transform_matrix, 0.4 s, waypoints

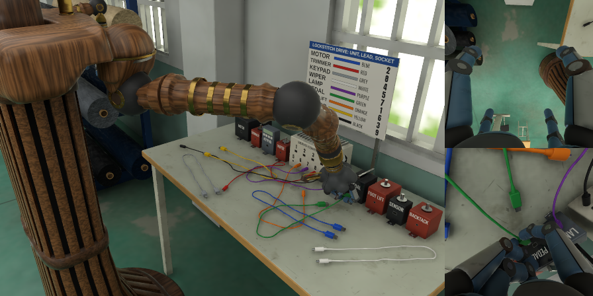R 717 -541 839, 44 -2 -90, 90 -6 44, 0, tips 0 33 125, 14 0 168, 0 -29 68, -14 0 167. L 400 649 1162, 0 0 -100, 67 -74 0, 195, tips 0 110 179, 110 0 179, 0 -110 179, -110 0 179. Base. Camera -351 -1149 1640, 57 69 -45, 77 -64 -2
right matrix: 0.061 0.897 0.437 0.717 0.998 -0.056 -0.024 -0.541 0.003 0.438 -0.899 0.839; gripper: 0.000; thumb: 0.000 0.033 0.125; index: 0.014 0.000 0.168; middle: 0.000 -0.029 0.068; ring: -0.014 0.000 0.167
left matrix: 0.741 0.671 0.001 0.400 0.671 -0.741 -0.004 0.649 -0.002 0.004 -1.000 1.162; gripper: 0.195; thumb: 0.000 0.110 0.179; index: 0.110 0.000 0.179; middle: 0.000 -0.110 0.179; ring: -0.110 0.000 0.179
base: 0.000 0.000 0.000

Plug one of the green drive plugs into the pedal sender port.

right matrix: 0.071 0.895 0.439 0.723 0.998 -0.063 -0.032 -0.541 -0.001 0.441 -0.898 0.839; thumb: 0.000 0.033 0.123; index: -0.001 0.000 0.157; middle: 0.001 -0.024 0.054; ring: 0.001 0.000 0.157
left matrix: 0.741 0.671 0.001 0.399 0.671 -0.741 -0.004 0.650 -0.002 0.004 -1.000 1.162
base: 0.000 0.000 0.001
